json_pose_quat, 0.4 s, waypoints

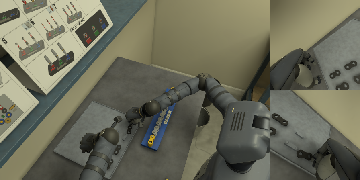R 555 -97 23, 1 0 -100, 97 23 1, 0, tips 21 44 80, 17 48 124, 6 43 74, -10 40 66, -22 39 60. L 549 181 163, 1 0 -100, -97 -23 0, 19, tips 15 -23 124, 16 -70 125, 6 -43 74, -10 -40 66, -22 -39 60. Base. Camera 121 435 1056, 42 -53 -74, -78 -62 1
{"right": {"position": [0.555, -0.097, 0.023], "rotation": [0.004, 0.620, 0.785, 0.001], "gripper": 0.000, "thumb": [0.021, 0.044, 0.080], "index": [0.017, 0.048, 0.124], "middle": [0.006, 0.043, 0.074], "ring": [-0.010, 0.040, 0.066], "little": [-0.022, 0.039, 0.060]}, "left": {"position": [0.549, 0.181, 0.163], "rotation": [0.001, -0.785, 0.619, -0.002], "gripper": 0.019, "thumb": [0.015, -0.023, 0.124], "index": [0.016, -0.070, 0.125], "middle": [0.006, -0.043, 0.074], "ring": [-0.010, -0.040, 0.066], "little": [-0.022, -0.039, 0.060]}, "base": [0.000, 0.000, 0.000]}

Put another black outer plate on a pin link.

{"right": {"position": [0.555, -0.097, 0.041], "rotation": [0.003, 0.620, 0.784, -0.001], "index": [0.017, 0.050, 0.125], "little": [-0.022, 0.038, 0.059]}, "left": {"position": [0.550, 0.181, 0.162], "middle": [0.006, -0.044, 0.074], "little": [-0.021, -0.039, 0.060]}}
